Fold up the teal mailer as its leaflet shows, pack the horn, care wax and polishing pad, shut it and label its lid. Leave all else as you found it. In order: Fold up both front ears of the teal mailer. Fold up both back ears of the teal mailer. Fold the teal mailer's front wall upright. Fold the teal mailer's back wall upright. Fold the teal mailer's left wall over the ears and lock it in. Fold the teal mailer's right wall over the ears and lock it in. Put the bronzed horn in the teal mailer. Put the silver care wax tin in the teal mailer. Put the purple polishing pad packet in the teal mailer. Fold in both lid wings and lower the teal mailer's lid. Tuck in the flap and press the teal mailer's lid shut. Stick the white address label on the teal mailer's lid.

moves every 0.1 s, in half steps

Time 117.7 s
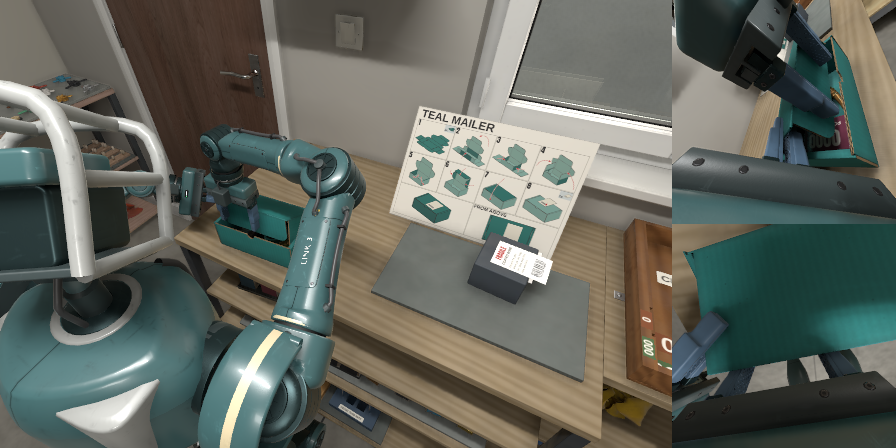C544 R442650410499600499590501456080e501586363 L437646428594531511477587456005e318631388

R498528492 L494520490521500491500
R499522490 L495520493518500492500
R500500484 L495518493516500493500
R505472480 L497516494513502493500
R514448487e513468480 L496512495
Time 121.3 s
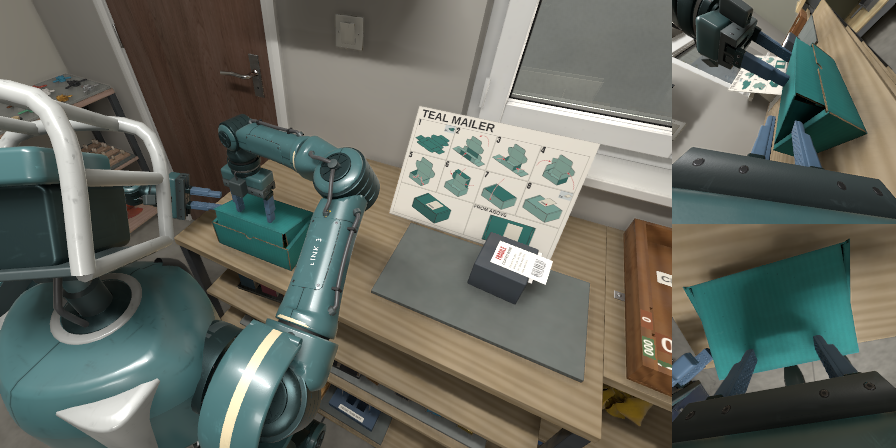C544 R451647413499600499589500455080e506585361 L425649429598518497482594471025e315639380

R498516495 L485494510475486536500e493458508
R499526493500498500500 L488490509472478546500
R498538492 L487492511471478548500
R499542493 L489492512469476547500
R500540496 L491494509469476547500
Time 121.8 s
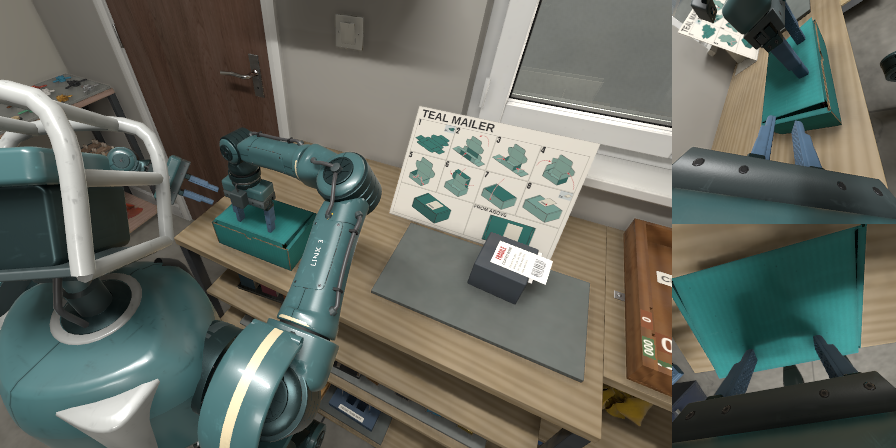C544 R450654412499600500590501456080e507588362 L422646432581558505455568443025e316631385

R500532496 L489492508471476548500
R502538497 L490494506471476548500
R502538497 L491494504469476547500
L491492500468478549500
L494490494468478549500e571472558
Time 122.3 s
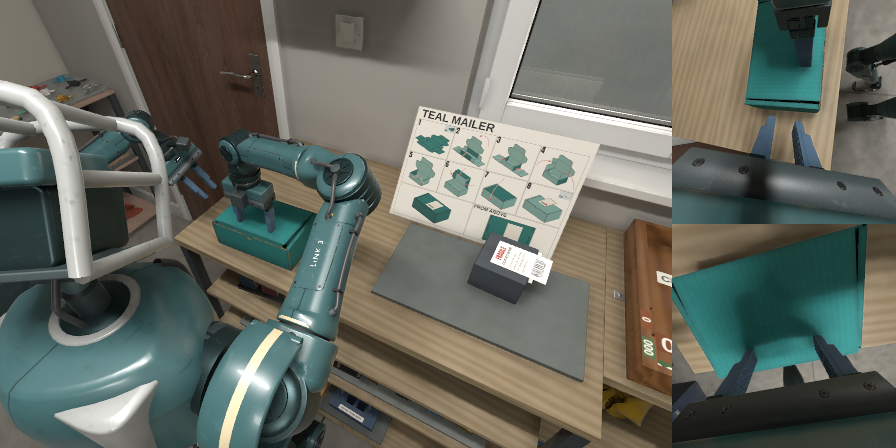C544 R450654412499600500590501456080e507589363 L419643432547588499449527418025e331629400

L494490490472478546500e565466548
L496492491476482539500e559472538
L496496495481486530500e539472524
L498498499490492517500
hold
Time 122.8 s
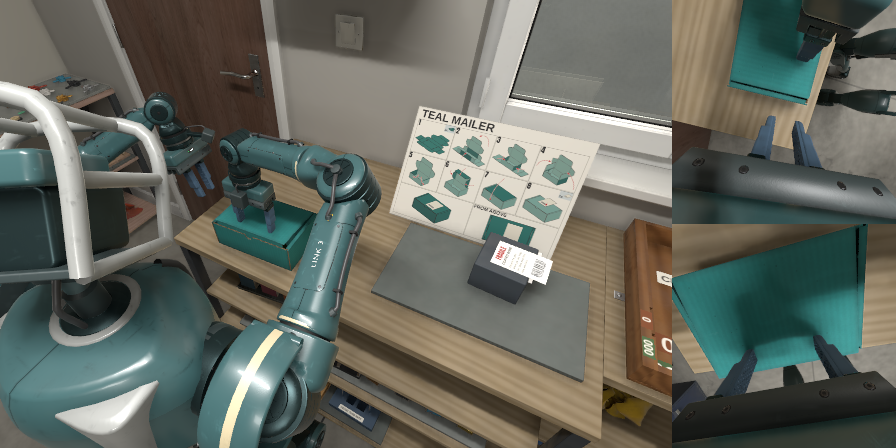C544 R450654412499600500590501456080e507589363 L418642430522597489457500410025e344622409

hold
hold
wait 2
L502504505
L502506505
hold
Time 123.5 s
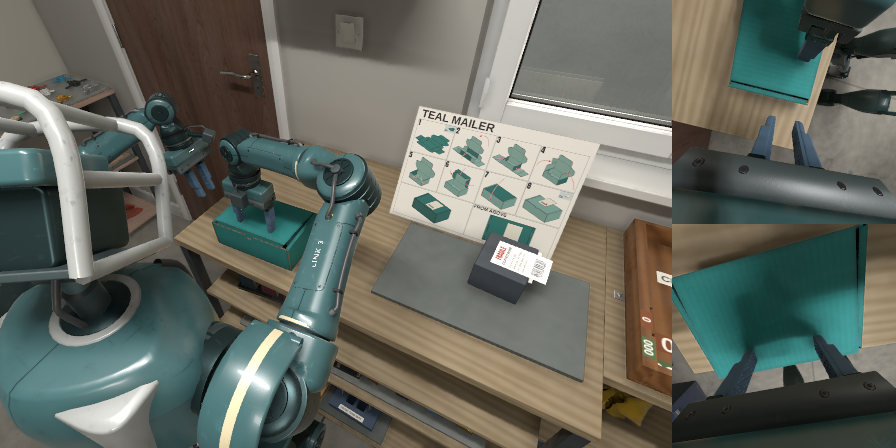C544 R450654412499600500590501456080e507589363 L418642430522597489457500410025e344622409

hold
hold
R502526497
R502516497
R500500496
R498484495e498486495
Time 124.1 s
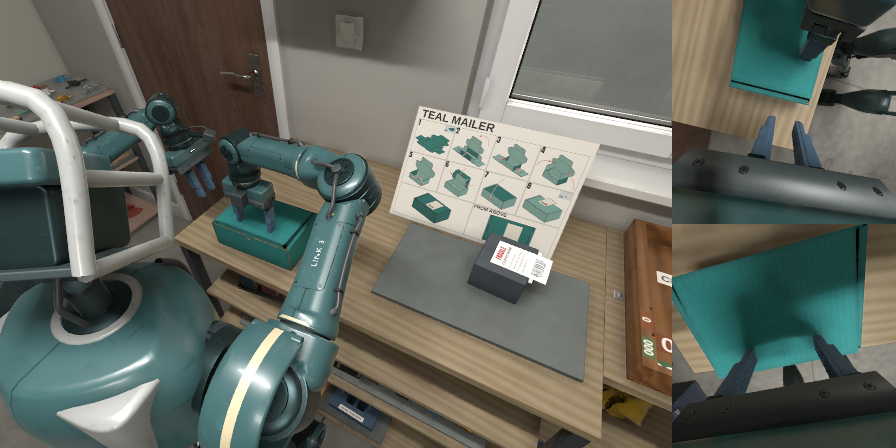C544 R450653411499600499590500456080e507589362 L418642431522597489457500410025e344622409

R495470493e495478493
R492462493
R494468494
R496478495
R497488498
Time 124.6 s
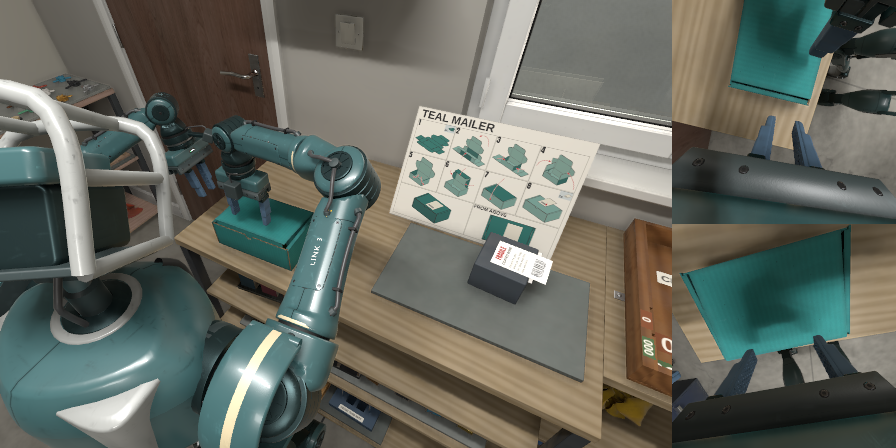C544 R449645409499600499590500456080e506584361 L418642431522597489457500410025e344622409

hold
R500500500
hold
R498502499500500500460 L502502501500500500540
R494504494500500500460 L510508503500500500540
R486506488500500500462 L519518506501502503540
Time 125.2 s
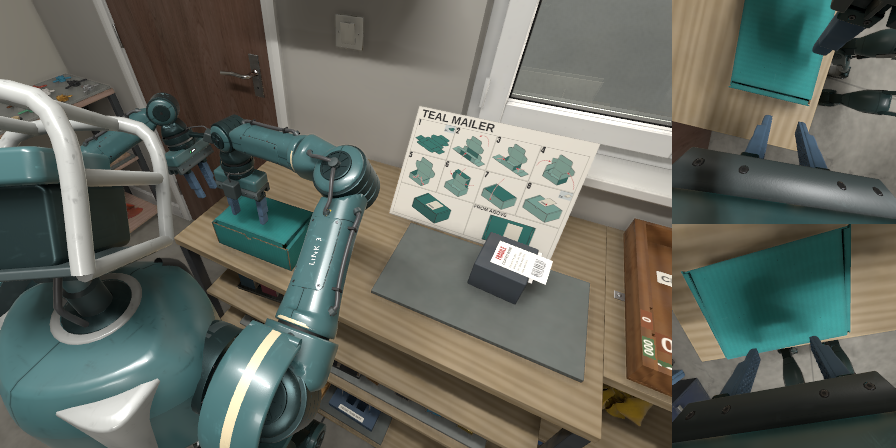C544 R448646409499600499590500456066e506584361 L419643431522597489457500410038e344622409

R480508482 L527526508503502504538
R476510477 L531530510503500504500
R476516477 L531536510502500505500
R480522482500502500500 L527540508
R490530490 L518544505
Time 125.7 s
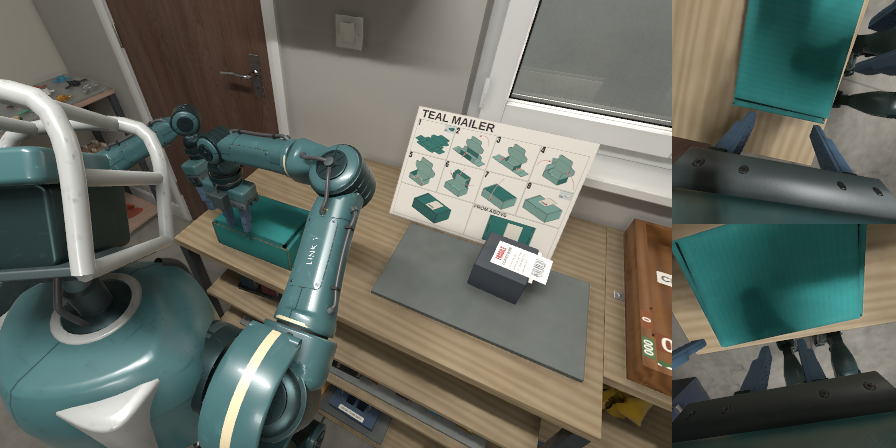C544 R443649404499600499590500456037e504584361 L427651434518598490456499410076e352625412

R496534495e497508505 L508546502502500501500
R497532501e497508505 L504542500
R501524503e498508503 L500534500
R504516509 L500536500
R506506515
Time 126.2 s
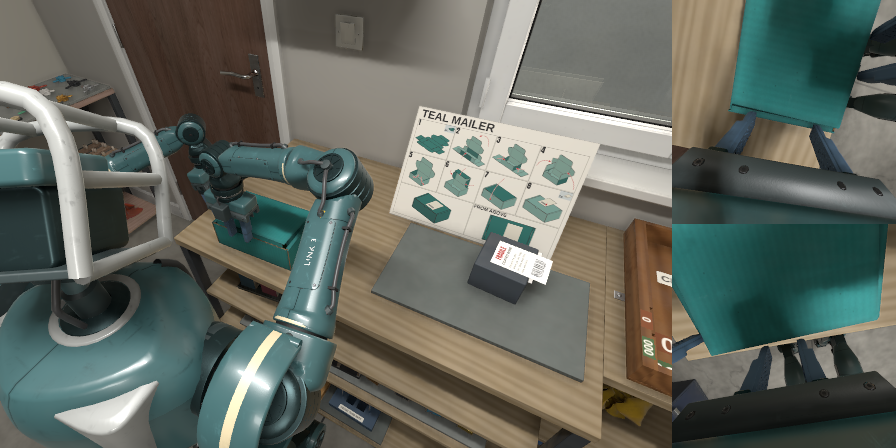C544 R442656404499600499590500456037e503586363 L428656434519598491456501410076e351628412

R505502512
L500536500
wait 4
R501502507
hold
hold
R503502511
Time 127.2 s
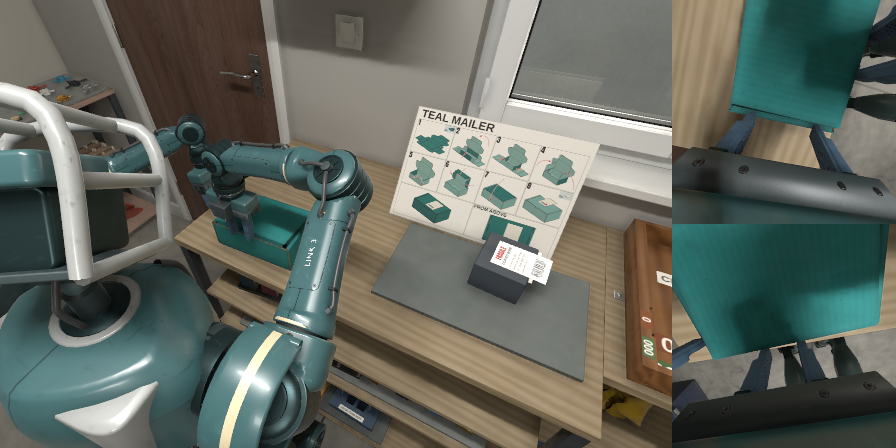C544 R443656405499600499590500456036e503587363 L428656434520598491456501410076e351628412

R506500515
R505492516
R505484516
R505474516
R506466517
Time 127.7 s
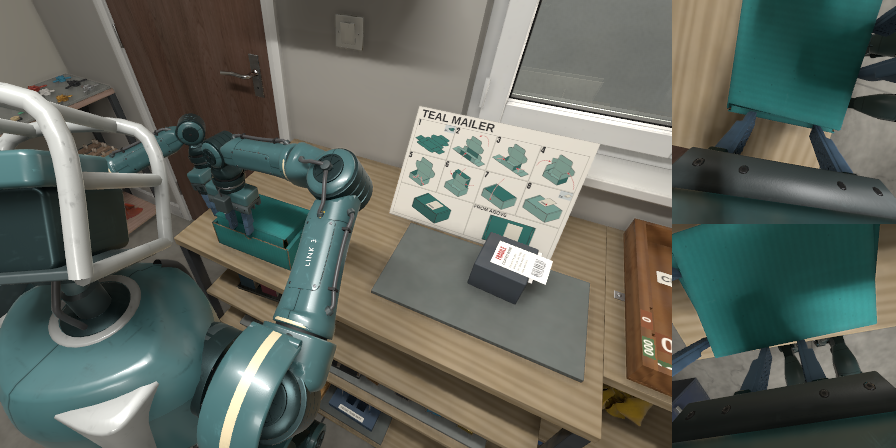C544 R443652406499600499590500456037e503586363 L428656434520598491456501410076e351628412

R508464518
R511462522
R510464519
R506466517
R506468517e491486495
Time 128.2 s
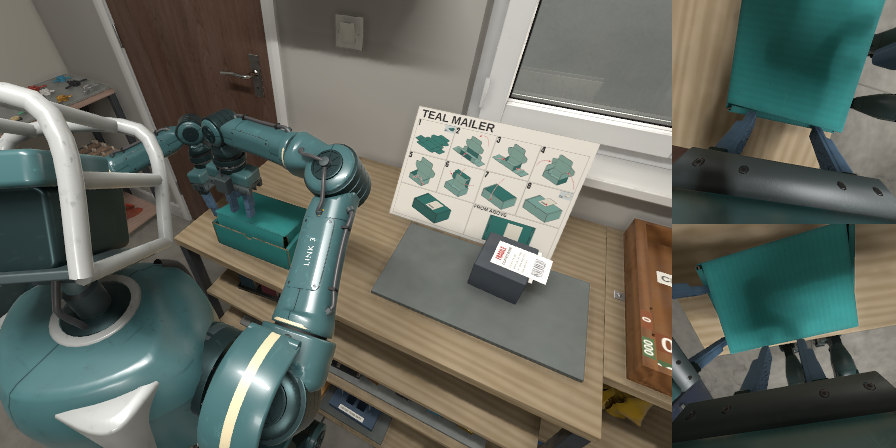C544 R445641410499600499590500456037e502584361 L428656434520598491456501410076e351628412

R506468517e491484495
R506462510e495484493
R503458499e497482489
R498458487
R496460479
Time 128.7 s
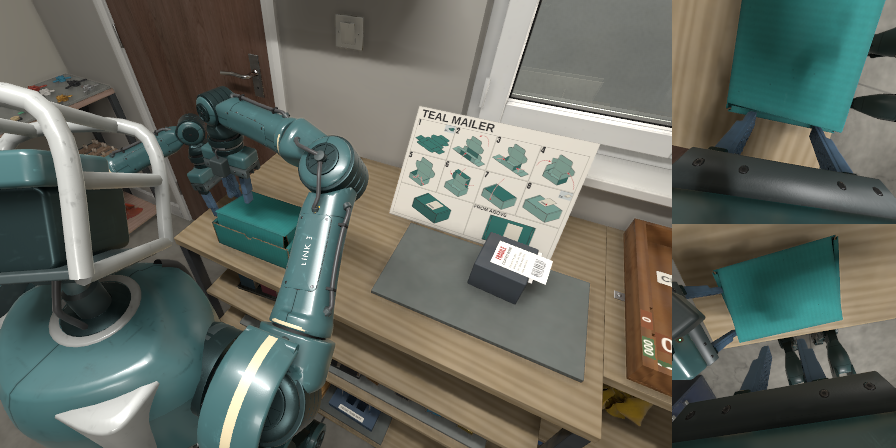C544 R445630409499600500590500456037e501579359 L428656434520598491456501410076e351628412

R496470479
R497478485
R498490492
R500498500
hold
hold
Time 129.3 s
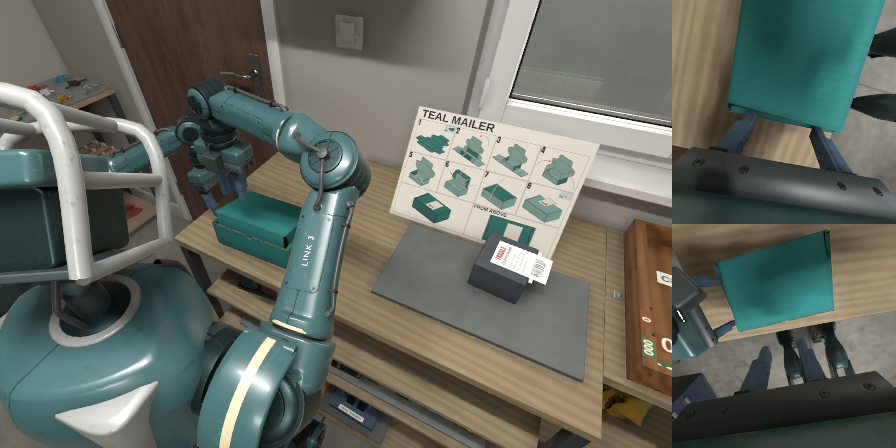C544 R445626405499600500590500456037e502576357 L428656434520598491456501410076e351628412

hold
hold
hold
R500504504
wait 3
R506514501 L499516502500500504460
R511526497 L499494502501502503460
R516534493 L495474502503504495460
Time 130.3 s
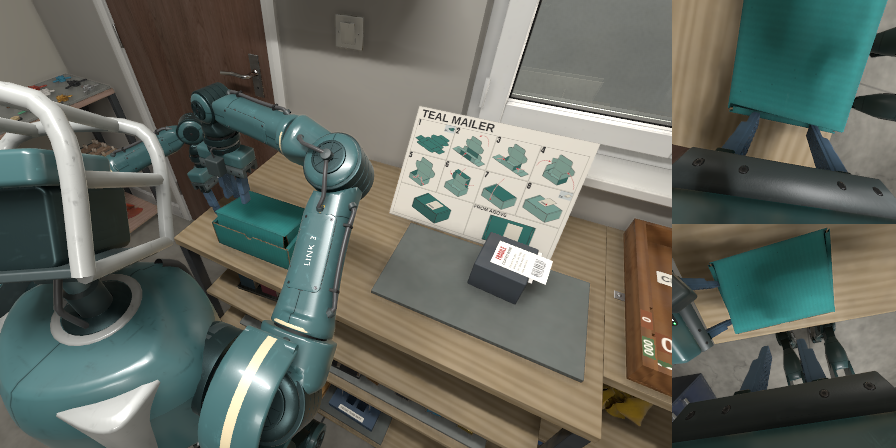C544 R445628405499600499590500456037e504577357 L428656434519598491456501410066e352627412

R517538486 L490454497510508483463
R518542485e525506496 L486460497518514469500
R517544486 L486478497523520458500
R516544488 L487488495526522453500
R517544486 L488492493526522453500
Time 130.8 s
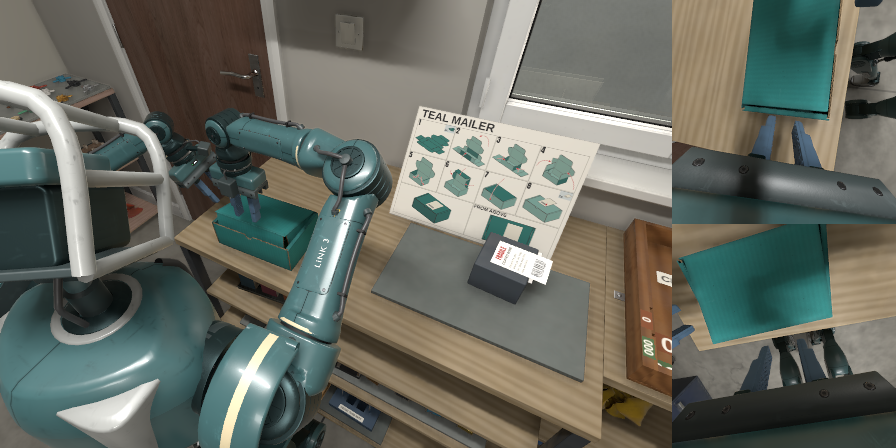C544 R450640402499600499590500456037e510579356 L425648433547588502448530420024e336629404

R516546488 L490496492525522455500
R514546492 L494498490525522455500
R511548492 L497500489525522452500e434490433
R507548495 L500502488525522452500
R504548497 L502504488526522453500
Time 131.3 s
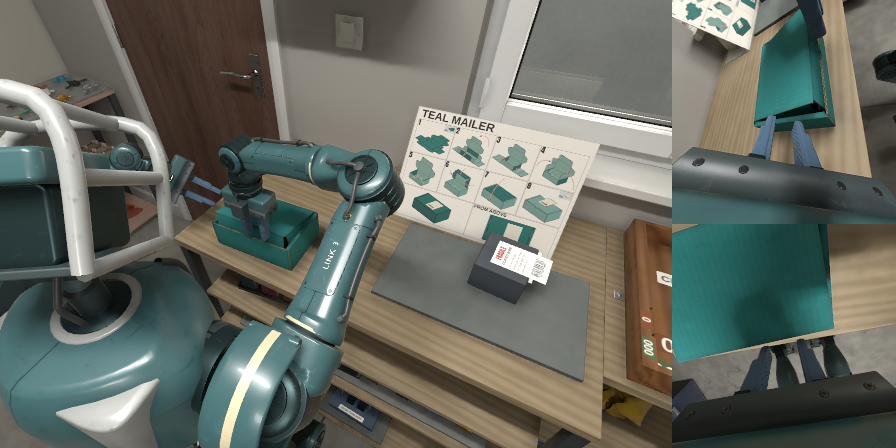C544 R454652399499600499590500456037e515584357 L423647430581559506455568442024e317629386

R503548499e501516507 L507506488526522453500
R502540501e496512507 L509508489526520453500
R499532502 L507508488525520455500
R499536502 L507510492521518462500
L507508495517514470500e508552493
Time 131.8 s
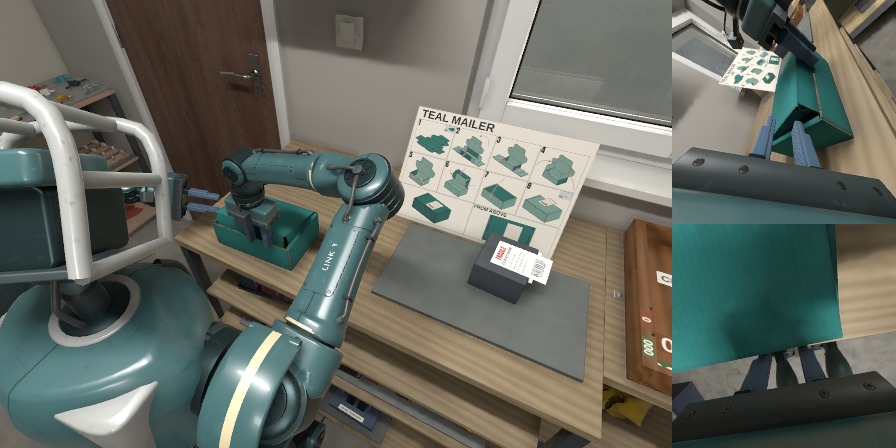C544 R454657399500600501590501455037e515586358 L425649427597524499477591466024e314634380

L504506497510508483500
hold
hold
hold
L507502504
